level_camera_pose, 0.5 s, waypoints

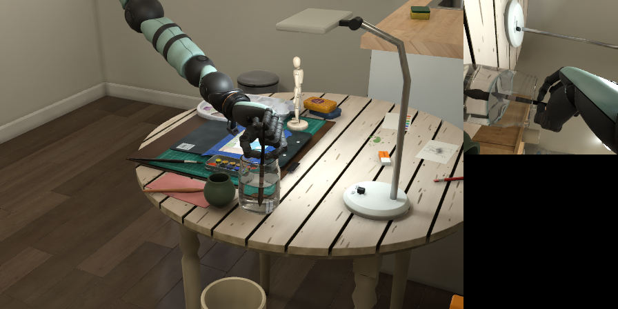R 54 480 993, -8 43 -90, 96 -20 -18, 0, tips 15 35 108, 21 53 110, 5 45 65, -12 42 58, -28 39 53. Camera 612, -1 43 90, 100 2 0
R513620498492543410596480482000t500500500i500500500m500500500r500500500l500500500

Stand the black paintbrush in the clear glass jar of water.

R513620498492543410596480482010t500494500i501510500m500500506r500499505l500499506
